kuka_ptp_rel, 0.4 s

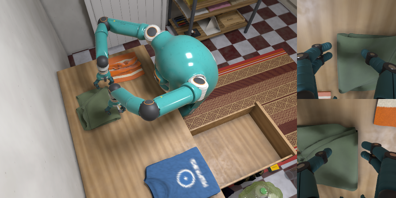R joints 95 73 -68 120 -98 84 76, 473 -201 874, 16 -1 -99, -98 10 -16, 62, tips 0 -40 145, 12 39 147, -12 39 147. L joints 131 41 -106 103 -81 61 80, 484 11 872, 14 -1 -99, 99 -8 14, 61, tips 0 40 145, 12 -38 146, -12 -38 146. Torso joints 410. Base. Camera 578 680 2103, -22 -45 -86, -88 48 -2

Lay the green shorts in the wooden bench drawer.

R: PTP_REL {A1 -0.44, A2 0.19, A3 -0.10, A4 0.41, A5 0.09, A6 -0.09, A7 0.23}
R: GRIP(60.3)
R: SET_thumb({thumb_x 0.0, thumb_y 2.1, thumb_z 0.0})
R: SET_index({index_x 0.0, index_y -2.4, index_z -0.1})
R: SET_middle({middle_x 0.0, middle_y -1.9, middle_z 0.6})
L: PTP_REL {A1 -0.32, A2 0.11, A3 0.01, A4 0.44, A5 -0.07, A6 -0.25, A7 -0.04}
L: GRIP(60.4)
L: SET_thumb({thumb_x 0.0, thumb_y -2.2, thumb_z 0.0})
L: SET_index({index_x 0.0, index_y 1.4, index_z -0.1})
L: SET_middle({middle_x 0.0, middle_y 1.7, middle_z 0.0})
